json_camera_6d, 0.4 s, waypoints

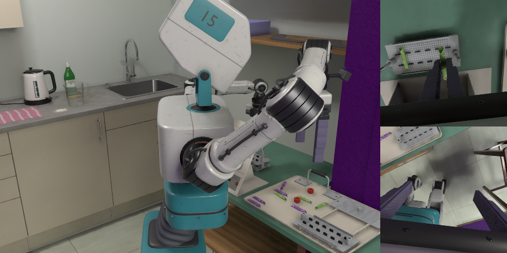R 322 56 1049, 2 94 34, 6 34 -94, 128. L 321 62 1822, 3 94 34, 59 26 -77, 12. Base. Camera 821, -2 -94 -34
{"right": {"position": [0.322, 0.056, 1.049], "rotation": [0.998, -0.043, 0.048, 0.059, 0.336, -0.940], "gripper": 0.128}, "left": {"position": [0.321, 0.062, 1.822], "rotation": [0.810, -0.221, 0.543, 0.586, 0.260, -0.768], "gripper": 0.012}, "base": [0.000, 0.000, 0.000]}

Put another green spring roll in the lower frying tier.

{"right": {"position": [0.322, 0.057, 1.049], "rotation": [0.998, -0.042, 0.047, 0.059, 0.336, -0.940], "gripper": 0.128}, "left": {"position": [0.322, 0.111, 1.838], "rotation": [0.813, -0.218, 0.539, 0.581, 0.259, -0.772], "gripper": 0.011}, "base": [0.000, 0.000, 0.000]}
